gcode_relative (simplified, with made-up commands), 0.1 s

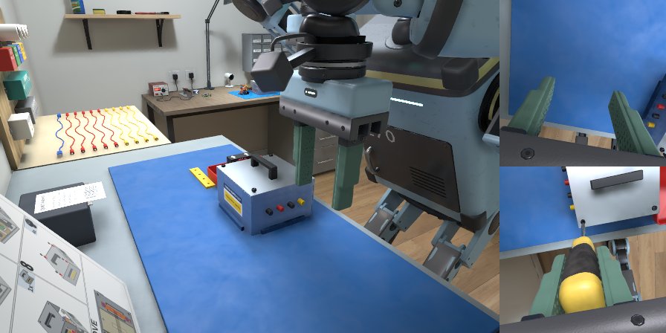R 405 27 260, 3 0 -100, 3 -100 0, 29. L 545 219 199, 0 0 -100, -1 -100 0, 55. Base. Camera 773 461 365, -44 -80 -40, -87 49 -1

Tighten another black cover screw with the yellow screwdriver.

T1 G91 G1 X0.0 Y-0.1 Z0.0 A0.0 B0.0 C12.7 S0.0
